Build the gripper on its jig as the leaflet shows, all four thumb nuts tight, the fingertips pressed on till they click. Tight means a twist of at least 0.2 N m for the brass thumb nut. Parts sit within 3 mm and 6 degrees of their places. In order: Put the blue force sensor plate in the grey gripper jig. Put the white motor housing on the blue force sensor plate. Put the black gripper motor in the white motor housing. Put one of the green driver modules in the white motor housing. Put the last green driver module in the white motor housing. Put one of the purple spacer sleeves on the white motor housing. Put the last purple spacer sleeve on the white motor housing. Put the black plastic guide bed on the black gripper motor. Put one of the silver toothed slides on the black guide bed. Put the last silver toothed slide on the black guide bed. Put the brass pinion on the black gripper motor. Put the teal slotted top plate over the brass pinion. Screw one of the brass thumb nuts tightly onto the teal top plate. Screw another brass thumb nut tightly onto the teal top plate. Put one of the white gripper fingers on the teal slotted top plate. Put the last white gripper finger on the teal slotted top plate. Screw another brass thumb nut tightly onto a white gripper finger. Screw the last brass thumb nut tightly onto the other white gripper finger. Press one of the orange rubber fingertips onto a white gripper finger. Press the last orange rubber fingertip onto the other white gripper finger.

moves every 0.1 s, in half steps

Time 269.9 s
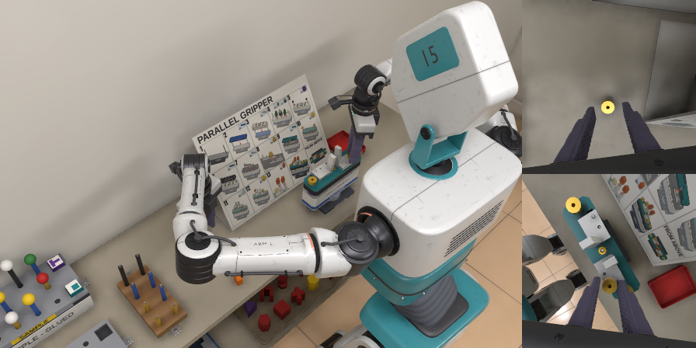C548 R563775512495600497486502599031e634702546 L458802466500600501556499583046e467720392

R500500500507384504500
R500500500507382504500
R500500500505382503500
R500500500505382503500e500516504
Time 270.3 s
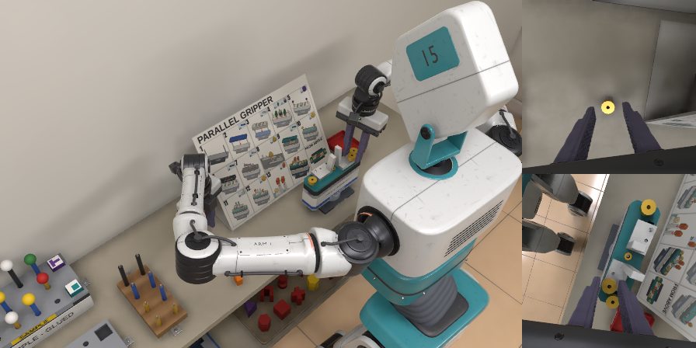C548 R563775512495600497415497552031e634706547 L458802466500600501556499583046e467720392

R500500500505384503500
R500500500505384503500
R500500500505382503500
R500500500505382503500e496512503
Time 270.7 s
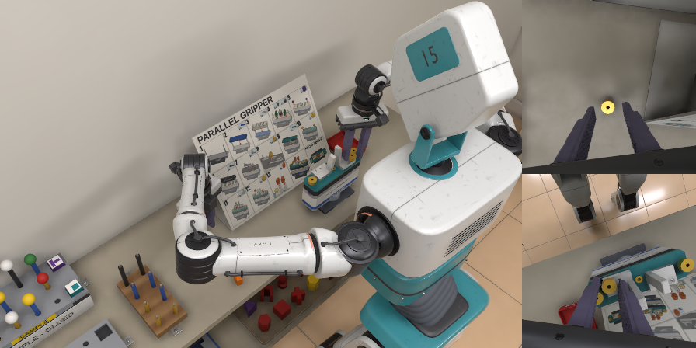C548 R563775512495600497406494467031e633710548 L458802466500600501556499583046e467720392

R498500499505384503500
R500502500507384504500
R500502500506382501500
R500500500507382499500e487506500
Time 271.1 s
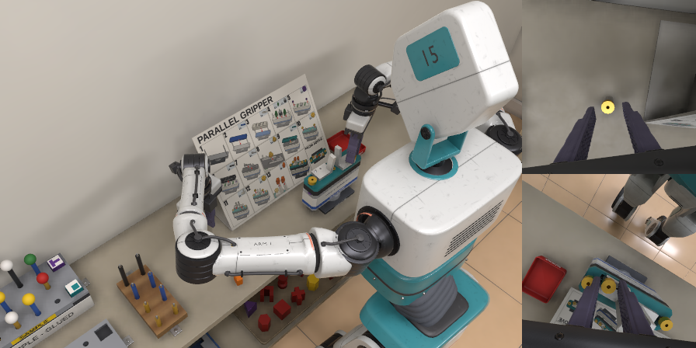C548 R563775512496600497466496406031e632714549 L458802466500600501556499583046e467720392

R500502500506382497500
R500502500507392495500
R500502500505432496500
hold
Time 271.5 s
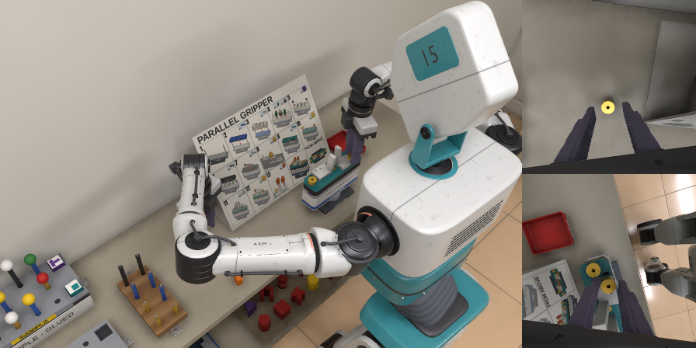C548 R563776512500600499529499404031e629715549 L458802466500600501556499583046e467720392

hold
R500500500500500500500
hold
hold
R500500500500500500470
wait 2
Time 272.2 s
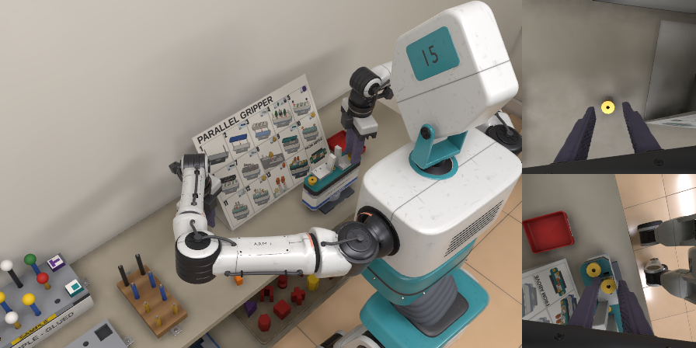C548 R563776512500600499529499404031e628715549 L458802466500600501556499583046e467720392

hold
hold
hold
R500500500500508500500
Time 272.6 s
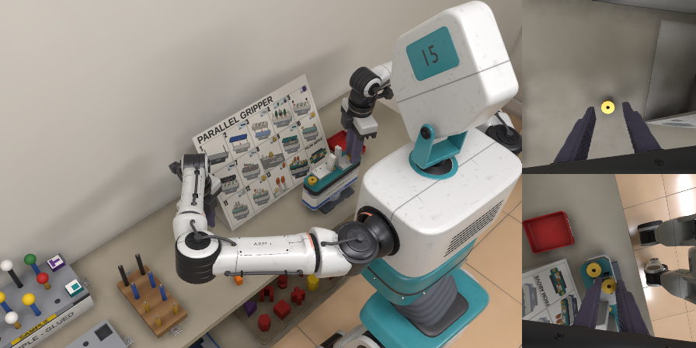C548 R563776512500600499528500404024e628715549 L458802466500600501556499583046e467720392

R500500500500550500500
R500500500500594500500e505482498
R500500500500614500500
R500500500500616500500
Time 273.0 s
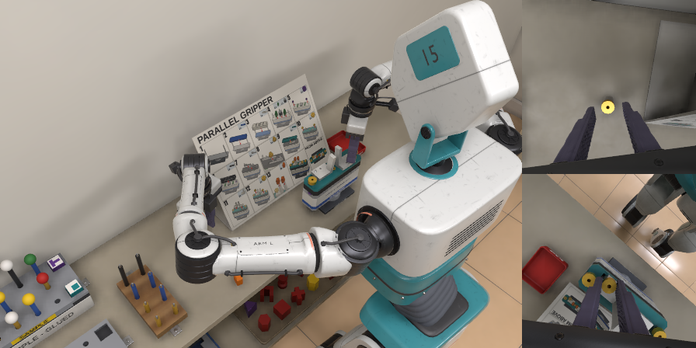C548 R563776512499600500461500408024e629712548 L458802466500600501556499583046e467720392

R501500498498618499500
R501500498498618499500e503480495
R501500498498618499500
R501500498500618500500
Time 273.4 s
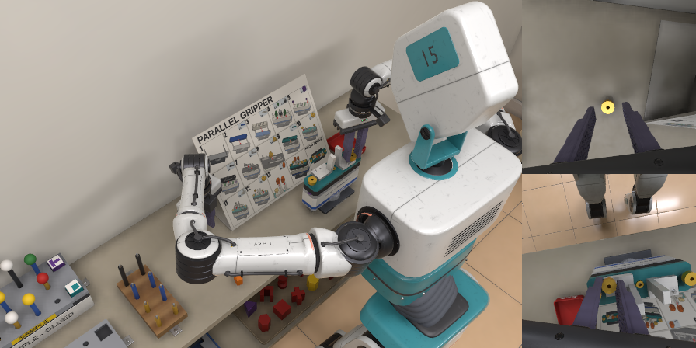C548 R563776512499600500404499472024e630709548 L458802466500600501556499583046e467720392

R501500498501616498500
R501500498499616497500e498478495
R501500498498618499500
R499500497498618499500
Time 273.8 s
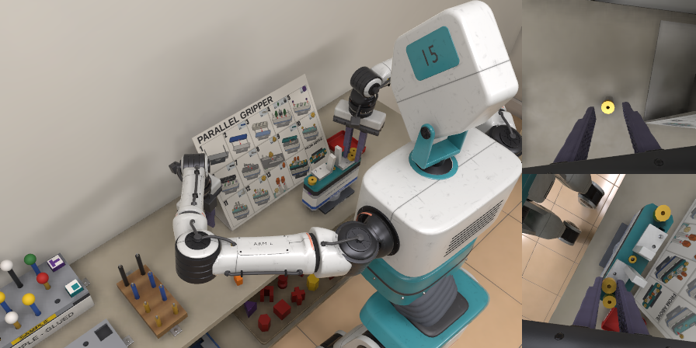C548 R563776512499600500418499557024e630705547 L458802466500600501556499583046e467720392

R499500497498618499500e499478493
R499500497498616499500
R499500497500616500500
R499500497500618500500e503474490
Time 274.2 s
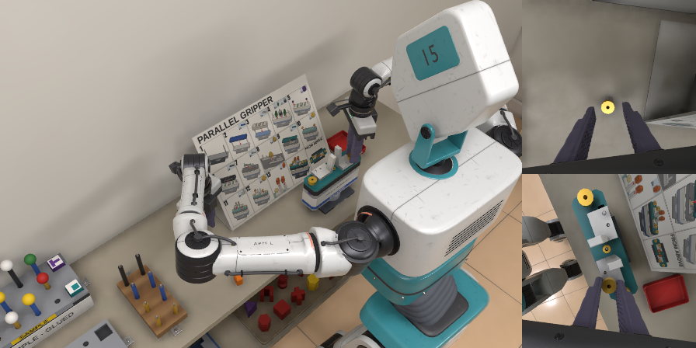C548 R563776512499600500492500600024e630700545 L458802466500600501556499583046e467720392

R499500497498618499500
R499498497498618499500
R499498497500616500500
R499498497500616500500e502472488
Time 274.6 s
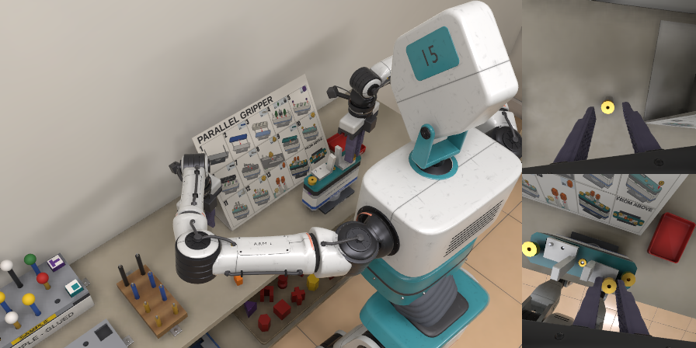C548 R563776512500600500572500570024e630695543 L458802466500600501556499583046e467720392

R501498498499618502500
R500498500497618501500
R500498500498618499500e498470483
R500498500498618499500
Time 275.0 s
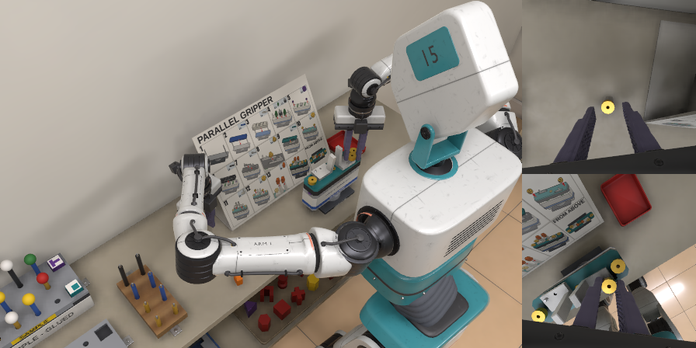C548 R563776512500600499599500488024e630689540 L458802466500600501556499583046e467720392

R500498500500618500500
R500498500500608500500
R500498500501568498500
hold
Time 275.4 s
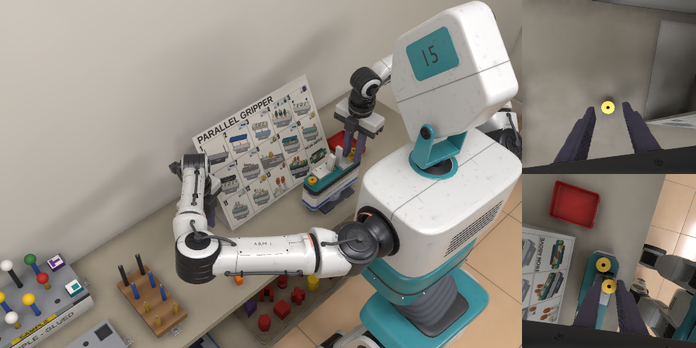C548 R563776512500600500573500432024e630684536 L458802466500600501556499583046e467720392

R501498498500504500500
hold
hold
R500498500498498499510
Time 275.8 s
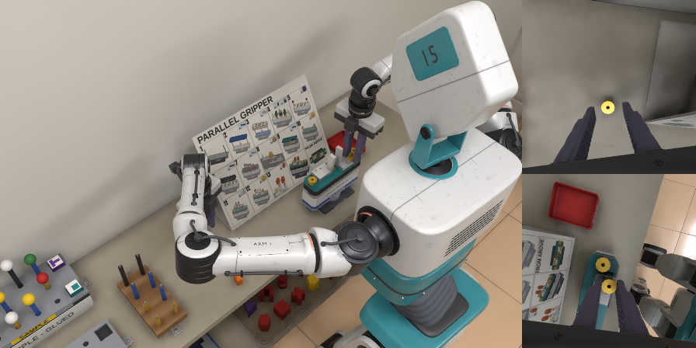C548 R563776512500600500573500431024e630683536 L458802466500600501556499583046e467720392

R500498500498500499507
hold
hold
hold
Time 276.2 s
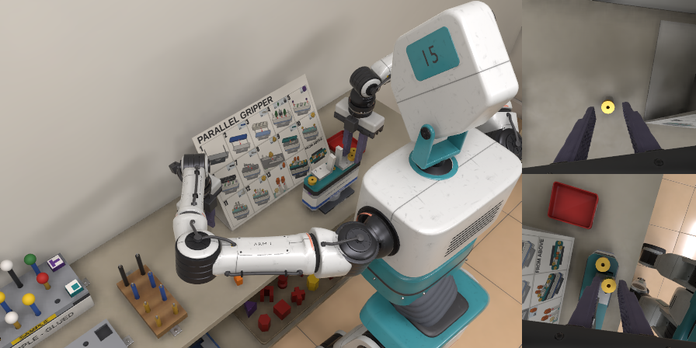C548 R563776512500600500573500431031e630683536 L458802466500600501556499583046e467720392

hold
R500502500499492502500
R500500500500454504500e511510508
R500498500499414506500
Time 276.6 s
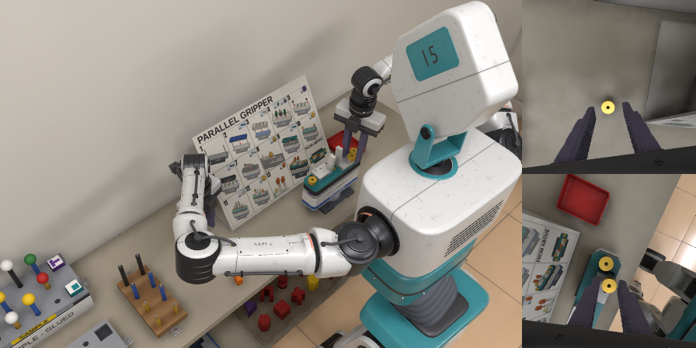C548 R563775512498600499587501450031e631685537 L458802466500600501556499583046e467720392

R500500500501396507500
R500500500501392507500
R500500500502392505500e510526516
R500500500504392505500
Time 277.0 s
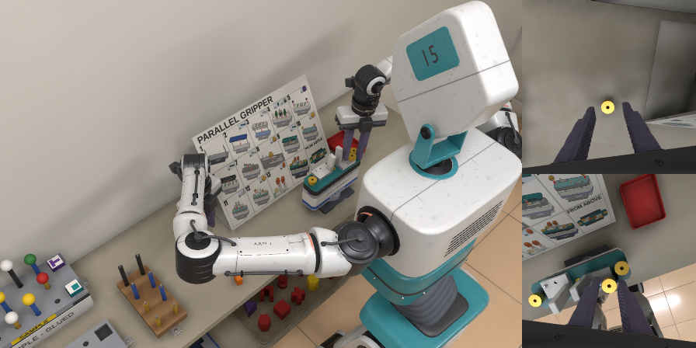C548 R563775512495600497596506528031e634691541 L458801466500600501556499583046e467720392

R500500500507392504500
R500502500505394503500
R500500500505394503500
R500500500505392503500e501518507
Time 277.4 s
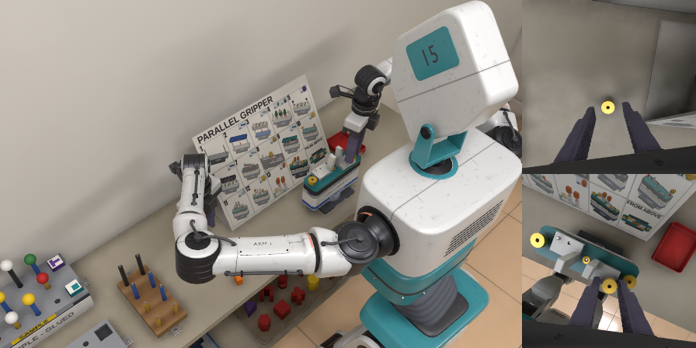C548 R563775512495600497545505589031e634697544 L458802466500600501556499583046e467720392

R500500500505392503500
R500500500505392503500
R500500500505392503500
R500500500505392503500e499516506
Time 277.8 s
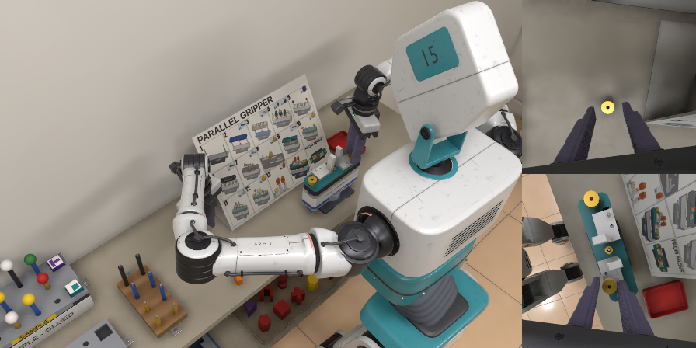C548 R563775512495600497466501594031e634702546 L458802466500600501556499583046e467720392

R500500500506392501500
R500502500505394498500
R500502500505394496500
R500502500505400494500e481508501
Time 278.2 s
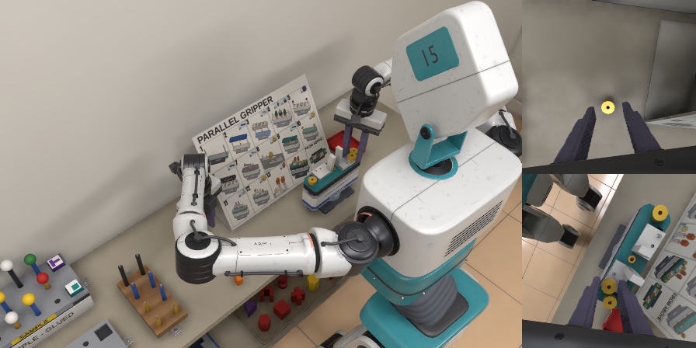C548 R563776512498600498409499541031e632705547 L458802466500600501556499583046e467720392

R500502500505436496500
hold
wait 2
R500500500500500500470
hold
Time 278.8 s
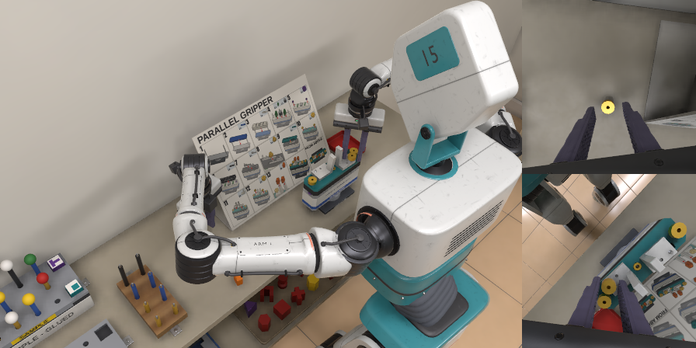C548 R563776512500600500403500523031e630705547 L458802466500600501556499583046e467720392

hold
hold
hold
hold
R500500500499524502500
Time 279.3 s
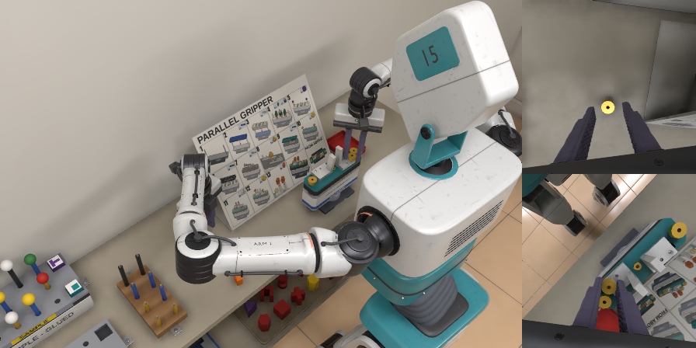C548 R563776512500600500403500523024e630705547 L458802466500600501556499583046e467720392

R500500500500568500500
R500500500500600500500e501480494
R500500500500608500500
R501500498500608500500
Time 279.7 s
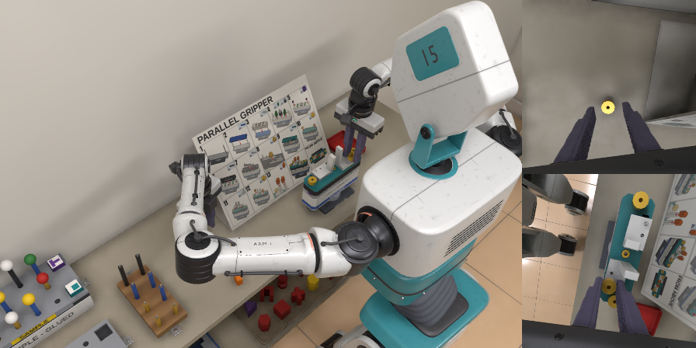C548 R563776512500600500436500577024e630702546 L458802466500600501556499583046e467720392

R501500498500608500500e502478492
R501500498498610499500
R501500498498610499500
R501500498498610499500e501474489
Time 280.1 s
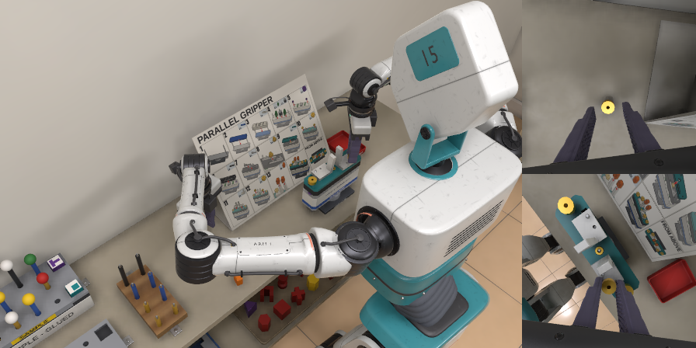C548 R563776512500600500513500599024e630698544 L458802466500600501556499583046e467720392

R501500498500608500500
R501500498500608500500
R499500497498610499500
R499500497498606499500
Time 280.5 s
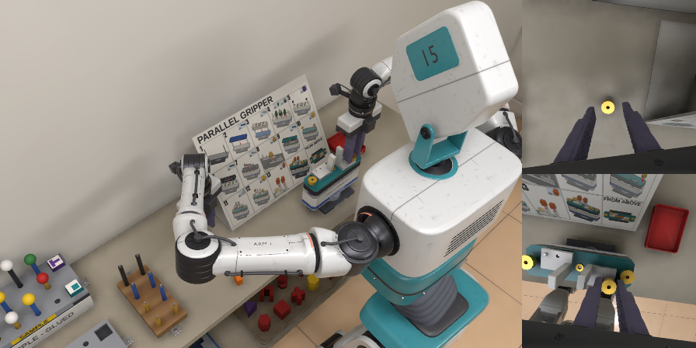C548 R563776512500600500582500558024e631693542 L458802466500600501556499583046e467720392

R499500497498596499500e500474487
R501500498500584500500
R501500498500574500500
R499500497500562500500
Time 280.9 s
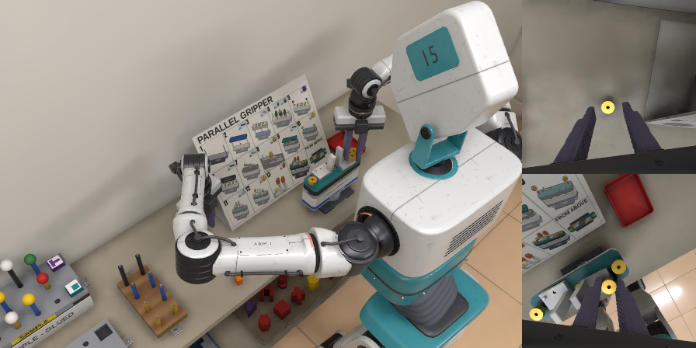C548 R563776512500600500600500497024e630688539 L458802466500600501556499583046e467720392

R499500497498552499500
R500500500498536499500
R500500500500518500500
hold
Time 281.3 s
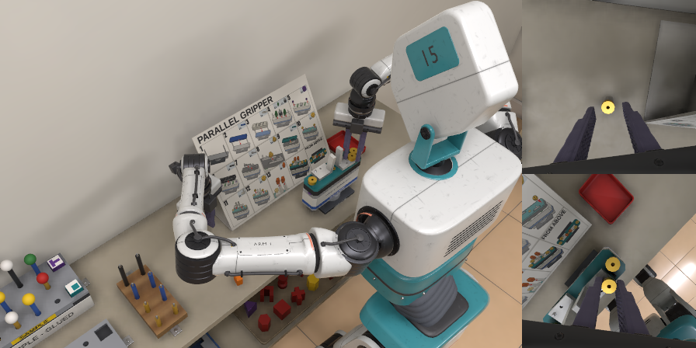C548 R563776512500600500596500472024e630686538 L458802466500600501556499583046e467720392

hold
R500500500500504500512 L500500500500500500494
hold
R500500500500502500500
hold
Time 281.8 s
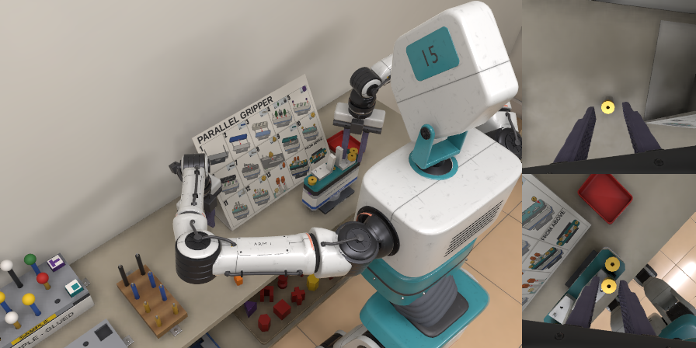C548 R563776512500600500596500471036e630686538 L458802466500600501556499583040e467720392

hold
hold
R500496500 L500498500
R500486500 L500492500500496500500
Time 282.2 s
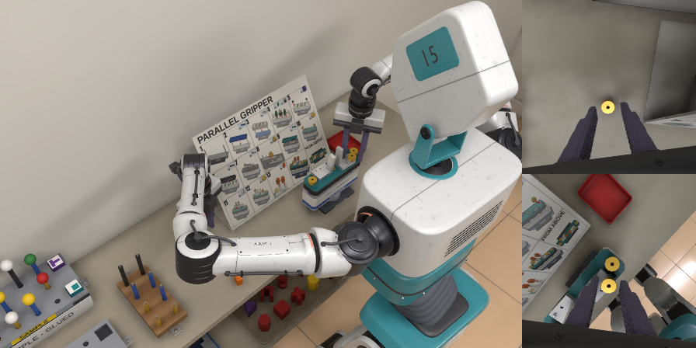C548 R563775512500600500596500471036e630686538 L458801466500600501555499583040e467720392

R500472500 L500484500500486500500
R500452500 L500480500500468500500
R500438500 L500482500500452500500
R502442501 L501490498500446500500
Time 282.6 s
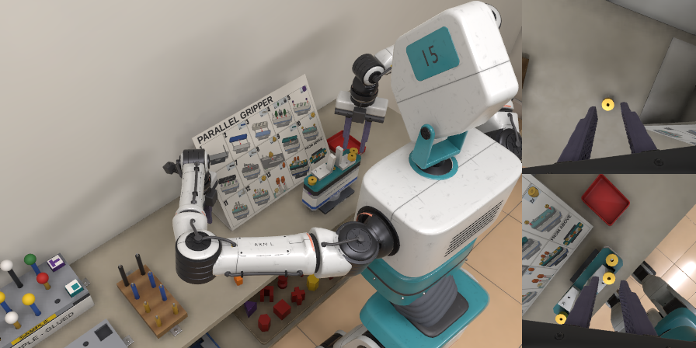C548 R563764512499600500596501471036e633683536 L458797466500600501531499595040e467719391

R503454506500502500500 L500498500500448500500
R510468523500510500500 L500510500500462500500
R519478546498518499500 L502520501500480500500
R531484575498530499500e546504504 L502522501500492500500e500498504
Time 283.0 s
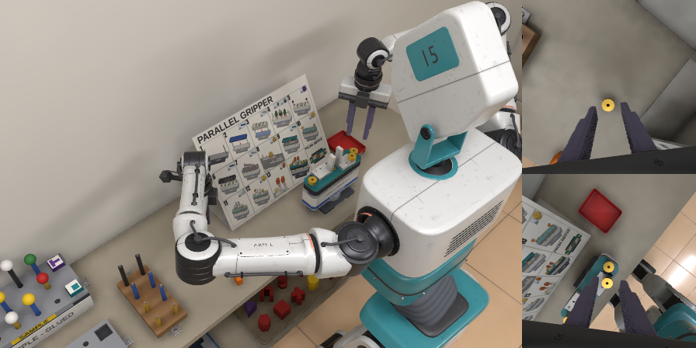C548 R566758519499600499592500461036e638682536 L458800466499600501507499600040e467720392

R540488596500540500500 L499516502
R547492608501546498500 L499506502500500500500
R549496614501548498500
R544500606501544498500
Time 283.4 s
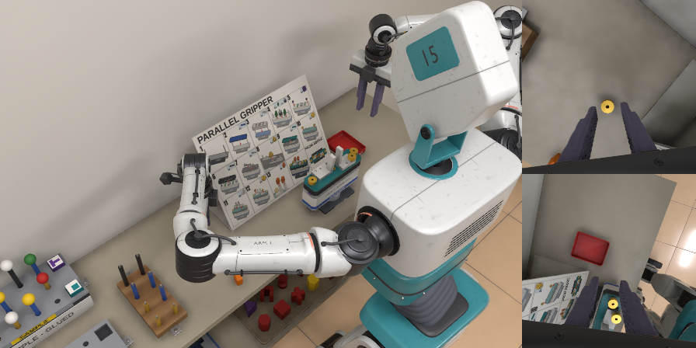C548 R576756543499600499574500432036e650685537 L458802466500600501507499600040e467719392

R538502595503540499500
R531502579503534499500
R525504565503526499500
R517512545501518498500
